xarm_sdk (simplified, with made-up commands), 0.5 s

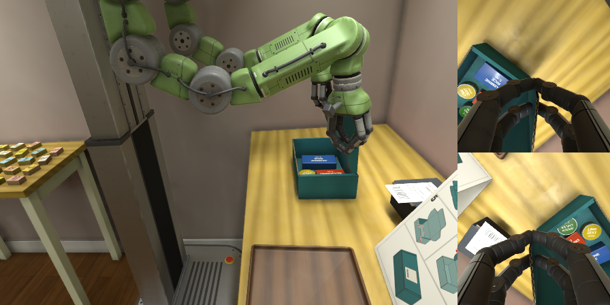R 556 -156 188, 12 0 -99, -75 66 -9, 0, tips 19 -6 145, 18 4 144, -18 7 146, -18 -6 147. L 560 168 188, 12 0 -99, 77 63 10, 0, tips 18 4 146, 18 -6 145, -18 -7 145, -18 6 146. Base. Camera 366 -829 521, -15 88 -44, 99 12 -10
right.set_servo_cartesian([555.7, -156.4, 187.5, -175.0, 4.3, -130.9])
right.set_gripper_position(0)
right.move_thumb(18.7, -5.6, 145.3)
right.move_index(18.4, 4.4, 144.5)
right.move_middle(-18.4, 6.6, 146.2)
right.move_ring(-18.4, -6.2, 146.6)
left.set_servo_cartesian([559.9, 168.5, 187.6, 174.5, 4.3, 129.2])
left.set_gripper_position(0)
left.move_thumb(18.4, 4.4, 145.6)
left.move_index(18.4, -5.6, 145.3)
left.move_middle(-18.4, -6.6, 145.4)
left.move_ring(-18.4, 6.2, 146.5)
base.move(0.0, 0.0, 0.0)

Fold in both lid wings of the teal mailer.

right.set_servo_cartesian([542.0, -127.6, 185.7, -177.4, 8.8, -161.0])
right.set_gripper_position(3)
right.move_thumb(18.6, 12.6, 135.7)
right.move_index(18.4, -18.7, 130.5)
right.move_middle(-18.4, -21.7, 128.8)
right.move_ring(-18.4, 23.5, 127.8)
left.set_servo_cartesian([545.3, 139.9, 185.6, 177.3, 8.5, 160.0])
left.move_thumb(18.3, -14.3, 135.0)
left.move_index(18.4, 20.5, 129.8)
left.move_middle(-18.4, 19.8, 130.2)
left.move_ring(-18.4, -23.4, 128.8)
base.move(0.1, 0.0, 0.0)
